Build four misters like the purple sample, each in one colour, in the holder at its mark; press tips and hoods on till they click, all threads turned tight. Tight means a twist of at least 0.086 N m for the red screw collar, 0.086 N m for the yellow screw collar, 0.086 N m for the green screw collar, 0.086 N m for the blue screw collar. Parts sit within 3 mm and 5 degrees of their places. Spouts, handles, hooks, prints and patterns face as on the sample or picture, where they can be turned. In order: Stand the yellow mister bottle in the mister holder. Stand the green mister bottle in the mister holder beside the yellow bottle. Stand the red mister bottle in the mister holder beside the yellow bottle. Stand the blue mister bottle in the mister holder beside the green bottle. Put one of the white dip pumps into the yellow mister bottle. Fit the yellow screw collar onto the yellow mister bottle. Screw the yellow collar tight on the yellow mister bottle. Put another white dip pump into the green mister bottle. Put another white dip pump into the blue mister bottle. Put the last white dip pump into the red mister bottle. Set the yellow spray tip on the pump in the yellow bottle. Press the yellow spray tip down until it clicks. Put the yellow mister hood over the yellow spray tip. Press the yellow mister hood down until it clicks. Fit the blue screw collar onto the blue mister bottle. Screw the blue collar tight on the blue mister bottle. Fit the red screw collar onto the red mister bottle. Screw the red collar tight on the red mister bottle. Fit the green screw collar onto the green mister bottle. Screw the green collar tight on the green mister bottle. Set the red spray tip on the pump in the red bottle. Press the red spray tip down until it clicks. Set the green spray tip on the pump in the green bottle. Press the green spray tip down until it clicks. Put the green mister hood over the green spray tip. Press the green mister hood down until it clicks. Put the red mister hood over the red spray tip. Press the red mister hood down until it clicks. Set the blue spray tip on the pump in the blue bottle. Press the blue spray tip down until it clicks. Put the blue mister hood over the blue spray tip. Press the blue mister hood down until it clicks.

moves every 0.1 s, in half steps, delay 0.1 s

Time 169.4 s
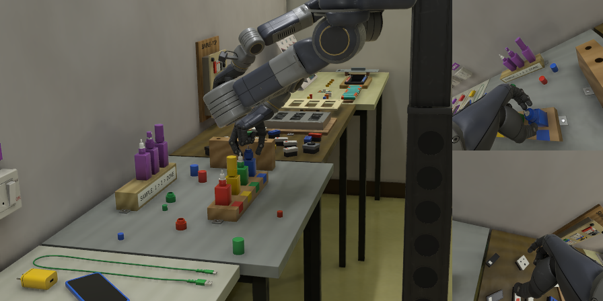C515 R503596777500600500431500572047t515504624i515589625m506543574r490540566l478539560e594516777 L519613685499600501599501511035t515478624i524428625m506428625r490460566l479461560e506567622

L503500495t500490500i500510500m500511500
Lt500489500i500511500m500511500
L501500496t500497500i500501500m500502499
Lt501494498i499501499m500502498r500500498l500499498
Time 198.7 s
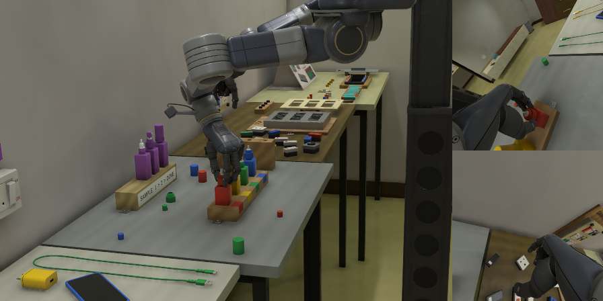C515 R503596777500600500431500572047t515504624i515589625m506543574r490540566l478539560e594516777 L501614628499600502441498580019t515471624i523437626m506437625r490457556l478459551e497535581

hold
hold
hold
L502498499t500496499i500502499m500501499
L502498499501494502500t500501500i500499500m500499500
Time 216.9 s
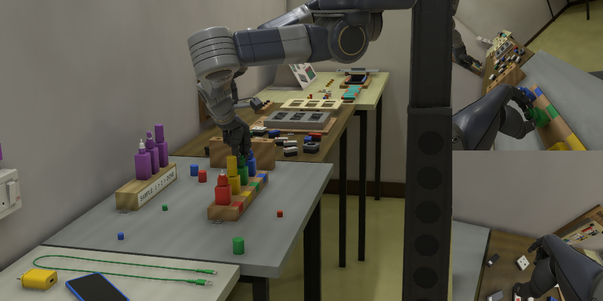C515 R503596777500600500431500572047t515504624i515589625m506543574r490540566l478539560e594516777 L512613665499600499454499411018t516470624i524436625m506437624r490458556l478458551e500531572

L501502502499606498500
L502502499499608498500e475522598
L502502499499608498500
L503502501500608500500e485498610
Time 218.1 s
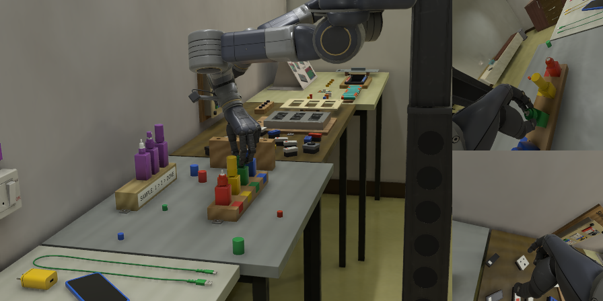C515 R504596777500600500431500572047t515504624i515589625m506543574r490540566l478539560e594516777 L513613666500600499451501587018t516470624i524436625m506437624r490458556l478458551e496536622

hold
Lt499489496i499506498m500504498
hold
Le501520496
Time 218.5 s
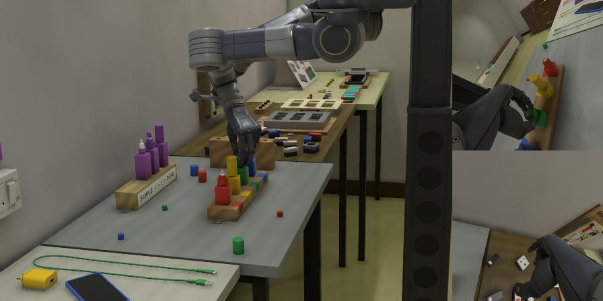C515 R503596777500600500431500572047t515504624i515589625m506543574r490540566l478539560e594516777 L513613666500600499454501589018t516470624i524436625m506436624r490458556l478458551e496535623

Le501536491
Le503544491
Le504538492
hold
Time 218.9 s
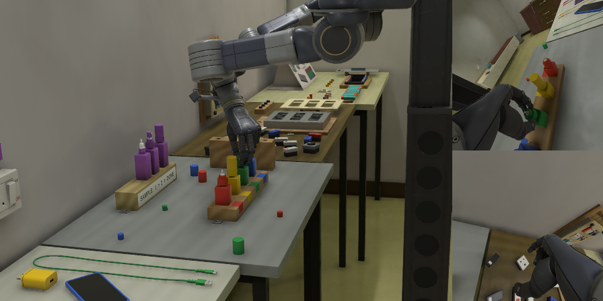C515 R503596777500600500431500572047t515504624i515589625m506543574r490540566l478539560e594516777 L513613666500600499454501589018t515470623i524436625m506436624r490458556l478458551e496541621

hold
Lt500490498
Lt500495499i500503499m500502499
L501498497500496500500t500500499i500499500m500499500e499490503
L501498497500474500500t500501500i500498500m500498500e496484493
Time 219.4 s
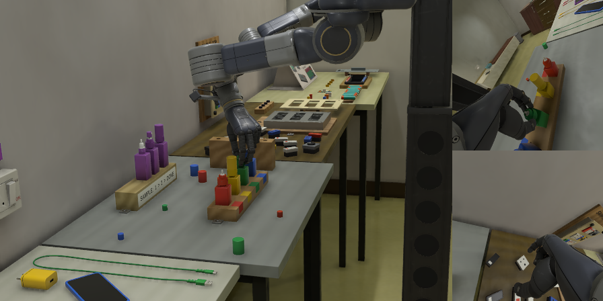C515 R503596777500600500431500572047t515504624i515589625m506543574r490540566l478539560e594516777 L513613666500600499453501589019t515470624i524435625m506436624r490458556l478458551e497543620

L501500497500446500500t500503500i500497500m500497500
L499500498501418502500t500504500i500496500m500496500e494514447
L501500497501400502500t500505500i500495500m500495500r500501502l500501502
L501498497500394500500t500505501m500496501r500501504l500501503e498522415
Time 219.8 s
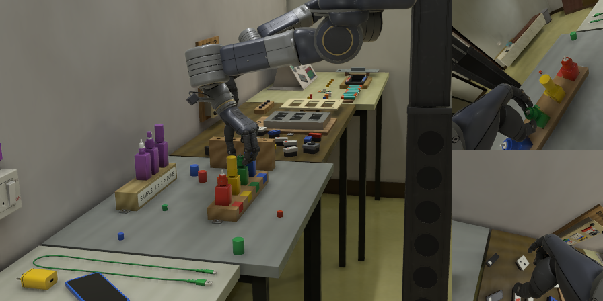C515 R503596777500600500431500572047t515504624i515589625m506543574r490540566l478539560e594516777 L512613666499600499418500557028t515474624i524431625m506432624r490458556l478458551e495543615

L501498496502392499500m500497501r500503505l501502506
L501498497501392502500r500501506l500500504
L501498497501392502500t500501500l500500502
L501498497500394500500r500499503l500500502e530522398
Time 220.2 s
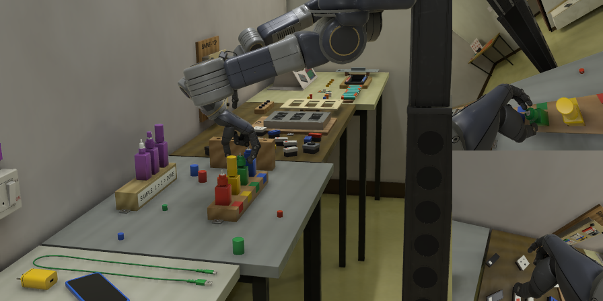C515 R503596777500600499431500572047t515504624i515589625m506543574r490540566l478539560e594516777 L512613666499600499405499469035t515478624i524428625m506428625r490460563l478460556e498550588

L501500497500394500500r500500502
L501500497501398502500r500500502e533498414
L501500497503404501500l501500501
L501500497500410500500
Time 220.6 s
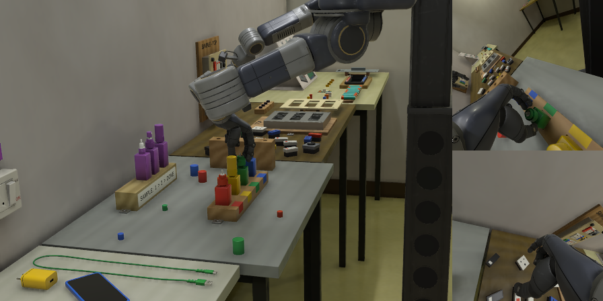C515 R503596777500600500431500572047t515504624i515589625m506543574r490540566l478539560e594516777 L512613666499600498446498416035t515479624i524428625m506428625r490460566l478460558e504551573

L504498499500416500500l500500501e530516461
L504498501500420500500l500501501e540556473
L503500501502418499500
L499500498501416502500
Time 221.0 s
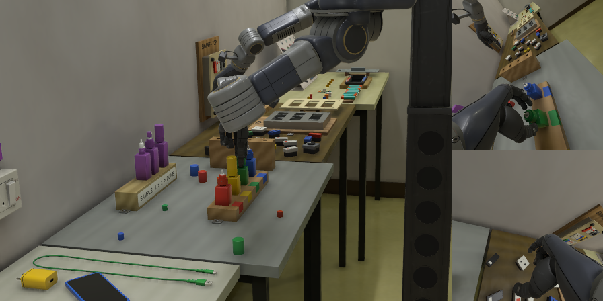C515 R503596777500600500431500572047t515504624i515589625m506543574r490540566l478539560e594516777 L513613666501600499506499400035t515479624i524428625m506428625r490460566l479461559e511556563

L499498498499422503500
L500498500501432502500
L498500501501452502500
L499500498499476503500
